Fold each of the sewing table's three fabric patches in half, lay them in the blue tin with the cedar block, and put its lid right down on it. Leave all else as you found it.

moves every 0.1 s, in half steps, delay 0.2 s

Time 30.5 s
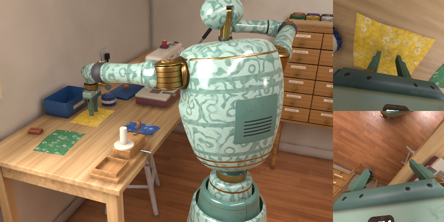C524 R571648704500600500408500460110e643597693 L408699678501600500473500404041e433623614

L502510499
L502510499498500501497
hold
L502510499500500500500
L501510497
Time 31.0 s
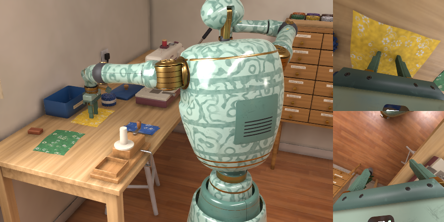C524 R571648704500600500408499460110e643597693 L408702678500600500473500404040e434624615

hold
hold
L501510497500500500493
L501510497502500499490
L501510497502500499491
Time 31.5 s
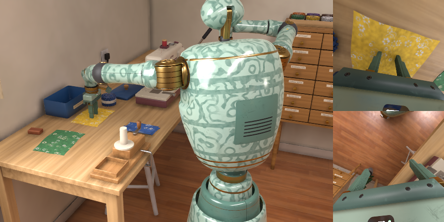C524 R571648704500600500408499460110e643597693 L408702678500600501473501404034e434624615

L501510497500500500490
L500510500500500500492
L500510500500500500491
hold
L502508499502500499495
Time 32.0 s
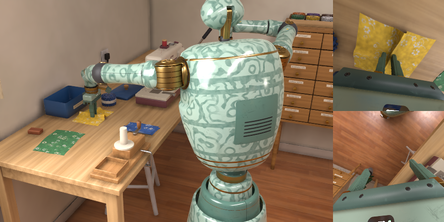C524 R571648704500600500408499460110e643597693 L408702678500600501473501404011e434624614

L502508499502500499495
hold
hold
L502508499500500500500
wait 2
L504492509498500501500
L507476522
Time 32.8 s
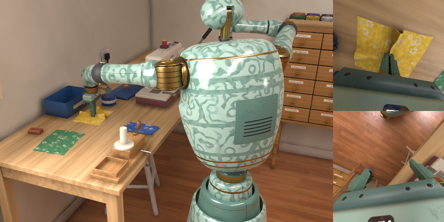C524 R571648704500600500408499460110e643597693 L408702678500600501473501404003e433624614

L509452535504500499495
L511432538512500497500
L511412538518500495500
L507408529518500495500
L499452491
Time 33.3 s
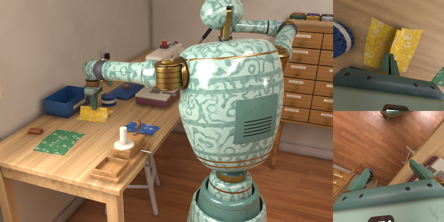C524 R571648705500600500408499460110e643597693 L410693684501600504473505404002e435620617

L489508447501500497500
L478538418493500500500
L475540406489500502500e472500434
L477534409489500502500
L478534418489500502500
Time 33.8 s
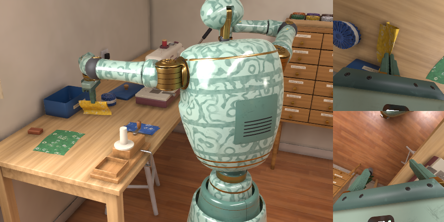C524 R571648704500600499408499460110e643597693 L408685678503599510474511404002e428616605

L484544436491500501500
L487550448494500502500
L490540456494500502500
L491524462494500502500
L493512476
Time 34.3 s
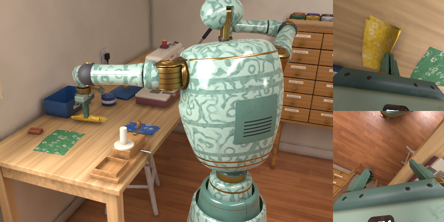C524 R571648704500600500408499460110e643597693 L402697659501600503474503404002e424618593

hold
hold
L502498499
hold
hold
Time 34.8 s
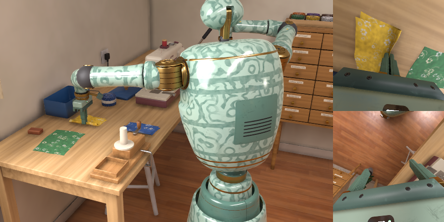C524 R571648704500600500408499460110e643597693 L401700654500600500474500404002e424619590

hold
hold
hold
L501498502
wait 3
L501498497500500500510
L499498496500500500520
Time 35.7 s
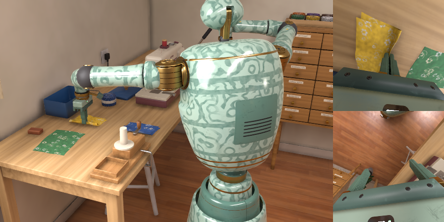C524 R571648704500600500408499460110e643597693 L401700654500600500474500404002e424619590

L498498494
L498494494
L498478489
L497458485500500500506
L498438487
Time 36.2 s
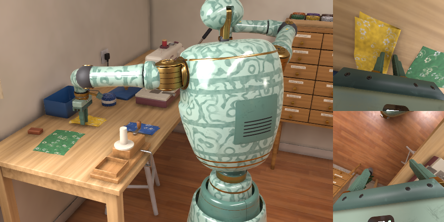C524 R571648704500600500408499460110e643597693 L401699653500600500473500404022e424619589

L497426488500500500505
L483432461
L467446423499500498503
L456468395
L453488384499500498503
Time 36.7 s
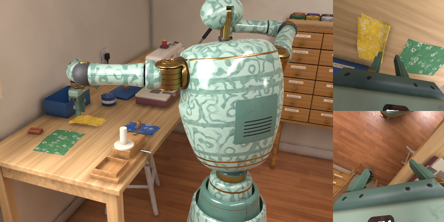C524 R571648705500600499408499460110e643597693 L398683646500600500473500404036e422613581

L452496383
L456496392500502500500
L468496420
L479498447
L490500475
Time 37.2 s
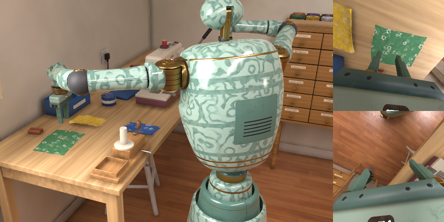C524 R571648704500600500408499460110e643597693 L386679617500600501472501404039e424613558

L497500492
hold
hold
L498514501500498500500
L497532502500496500500
L494556502500492500500
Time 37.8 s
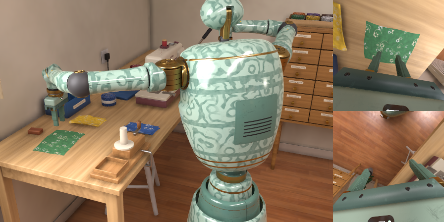C524 R571648704500600500408499460110e643597693 L384680613500600500473500404039e425613554

L493572500500490500500
L493572500503492501500
L496558501503494501500e496506519
L497542499
L500530500
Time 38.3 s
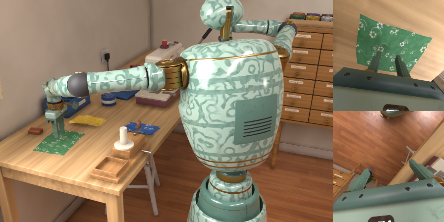C524 R571648704500600500408500460110e643597693 L382697613501600501480501402039e423616560

L502524499
L502518499
hold
L501514497
hold
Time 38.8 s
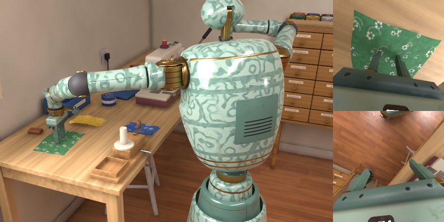C524 R571648704499600500408499460110e643597693 L382701613500600501480501402039e423617562

hold
L501512497500500500492
L501510497500500500490
L502508499500500500490
L500508500500500500490
L500508500500500500493
L501508497500500500490
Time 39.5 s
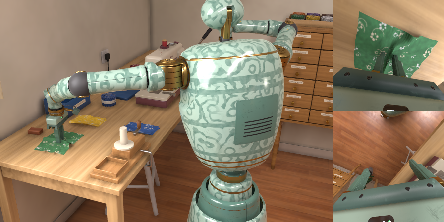C524 R571648704500600500408499460110e643597693 L382701613500600501480501402022e423617562

L501508497500500500492
L501508497500500500494
hold
hold
hold
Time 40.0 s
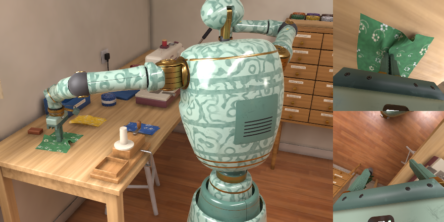C524 R571648704500600500408499460110e643597693 L382701613500600501480501402003e423617562

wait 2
L502492511
L506474523
L506452534506500498500
L510432539512500497500
L510412539517500496500
L506410530517500496500
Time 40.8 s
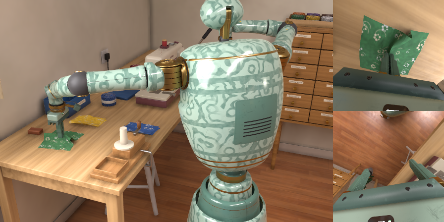C524 R571648705500600500408500460110e643597693 L383695619501600503480504402002e423615562

L499454491511500498500
L490508446502500499500
L485536416493500500500
L482538406489500502500
L482536409489500502500
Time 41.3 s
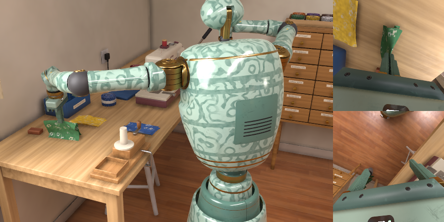C524 R571648704500600500408499460110e643597693 L382684616503599512480512403002e425614553

L486536418489500502500
L488542436491500501500
R500500500 L489546447494500502500
L491540455494500502500
L494526458494500502500
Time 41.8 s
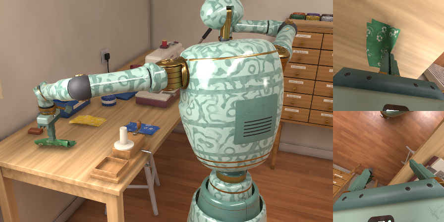C524 R571648704500600500408499460110e643597693 L378695595501600503480503402002e427614547

L497512473
hold
hold
hold
L500498500500500500509
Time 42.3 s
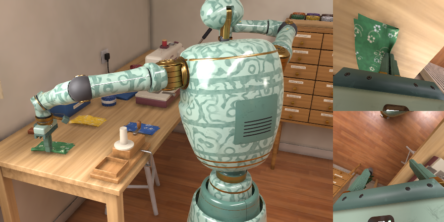C524 R571648704500600500408499460110e643597693 L377700589500600500480500402002e427615547

L501498497500500500520
L499498496
L498494494
L498480489
L497464485500500500504
L498446487
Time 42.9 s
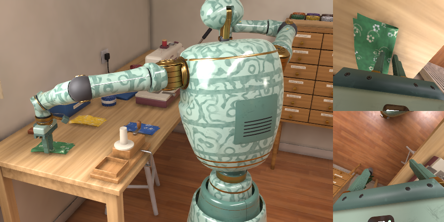C524 R571648704500600500408500460110e643597693 L377699588500600500480500402022e427614546

L506434498500500500504
Re499500498 L530432516e514500471
L560440535500502500500e516504467
L588462549502504499500
L606484554499506498500
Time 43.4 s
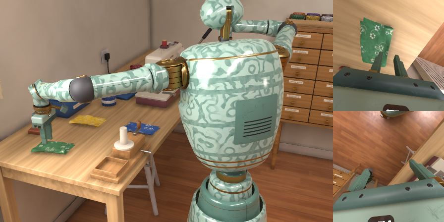C524 R571648704500600500408500460110e643597693 L379685587500600500480500402030e430613539

L614496558499506498500
L615500560501506497503
L618500558
L616498557501504497500
L616498557501506497500
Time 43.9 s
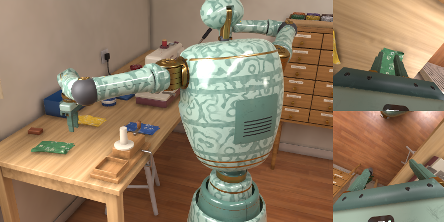C524 R571648704500600500408500460110e643597693 L408680602499600500475500403033e432612536

L618500560502506499500
L617500559502506499500
L617498559501506497503
L617498559
L617498559499504498500e472506608
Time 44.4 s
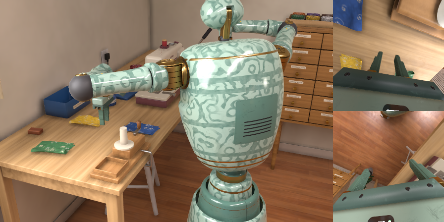C524 R571648704500600500408500460110e643597693 L438679617499600500470500404034e426613549

L611500553500506500500e480500617
L598498549502506499500
L577498535
L549498522501502497500
L524500510
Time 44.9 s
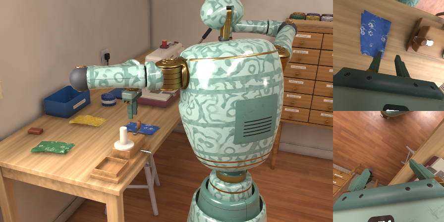C524 R571648705500600500408500460110e643597693 L464679630499600500467500406036e422614573

hold
hold
hold
L496512501
L491528501
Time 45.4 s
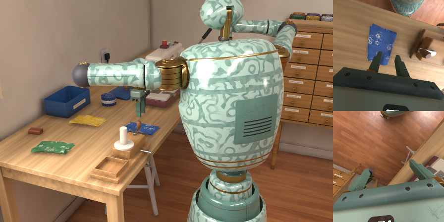C524 R571648704500600500408500460110e643597693 L470679633500600500466500406036e422614580

L486552500500502500500
L480568499
L483568500
L488558501
L496544501
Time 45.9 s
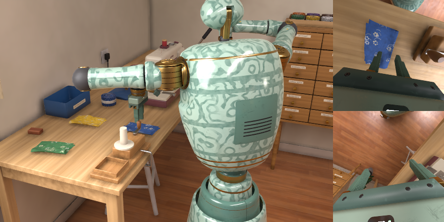C524 R571648704500600500408499460110e643597693 L467691634501600499465500406036e423620579

L497532499501502502489
L500516500
L502504499500500500483
hold
L499498498500498500488
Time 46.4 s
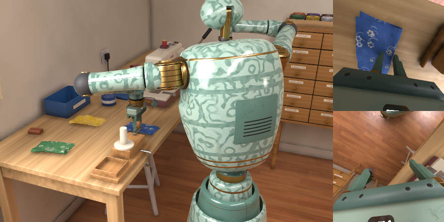C524 R571648704500600500408499460110e643597693 L466700634500600500465500406025e423623580

L500500500500500500500
L501502497
hold
hold
hold
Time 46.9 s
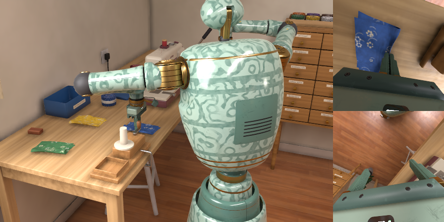C524 R571648704500600500408499460110e643597693 L466700634500600500465500406002e423623580

L499486498
L501466497
L501440497
L501418497
L497404495
L493404490
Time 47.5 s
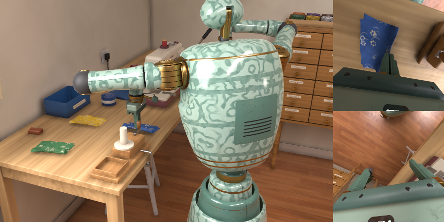C524 R571648705500600500408500460110e643597693 L466693634500600500465500406002e423620579

L482412488500510500500
L468428488500522500500
L447452490499540498500
L431474491497556499500
L422486492498564501500
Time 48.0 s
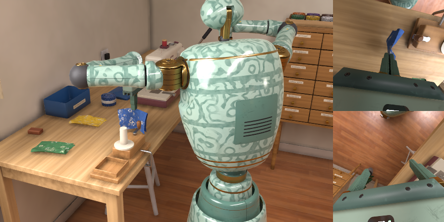C524 R571648704500600500408499460110e643597693 L462670631500600501458501409002e422611571

L422488492501564502500
L421488493501564502500
L421490493500566500500
L421490493498566501500
L422488495501564502500
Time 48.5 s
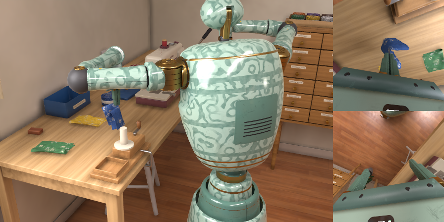C524 R571648704500600500408499460110e643597693 L440665629501600500413501450002e424611558

L422488495501566502500
L423488494501566502500
L425488493498562501500
L428488493498558501500
L447492497501544502500
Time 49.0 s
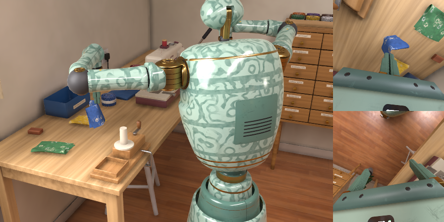C524 R571648704500600500408499460110e643597693 L419662628501600500400501508002e424611556

L467496498501530502500
L484498498501516502500
hold
hold
L502498499
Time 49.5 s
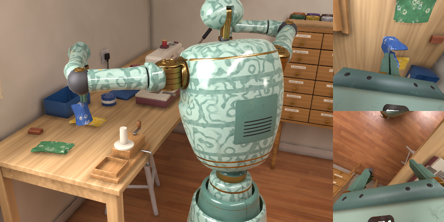C524 R571648704500600500408499460110e643597693 L408660627500600500407500537002e424611557

hold
hold
hold
hold
B503499499
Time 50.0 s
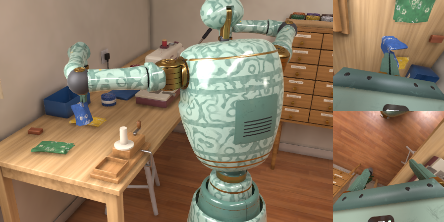C524 R571648704500600500408499460110e643597693 L409660627500600500407500537002e424611557

B505499499
B508498500
B510497500
B512497500
B514496500
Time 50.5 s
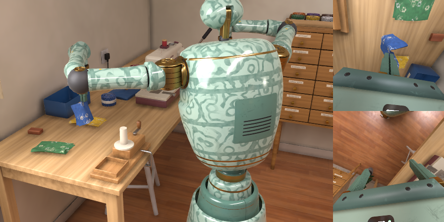C524 R570648706500600500408499460110e643597695 L408660630500600500407500537002e424611559

B517496500
B519495500
B520495500
B521494500
B523494500
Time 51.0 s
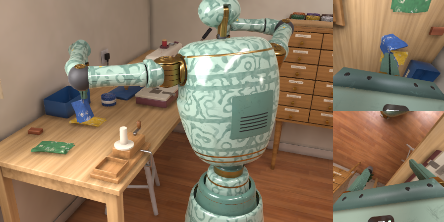C524 R569648715500600500408500460110e641597704 L407660638500600500407500537002e422611567

B524494500
B525493500
B526493500
B527493500
B527493499
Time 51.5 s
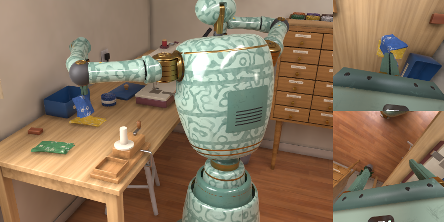C524 R567648727500600500408500460110e639597716 L405660650500600500407500537002e420611580

B527493499
B527493500
B527493500
B526493500
B525493500
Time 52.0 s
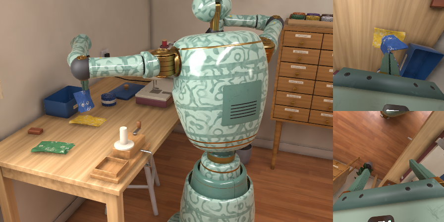C524 R565648742500600500408499460110e637597731 L403660665500600500407500537002e418611595

B524494500
B523494500
B522494500
B520495500
B518496500
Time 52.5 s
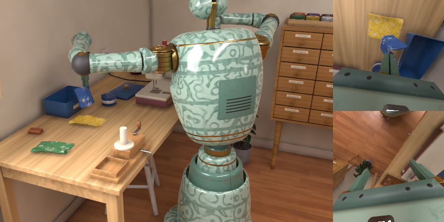C524 R563648755500600500408499460110e635597744 L401660679500600500407500537002e416611608

B516496500
B514496500
B512496500
B510497500
B507498500
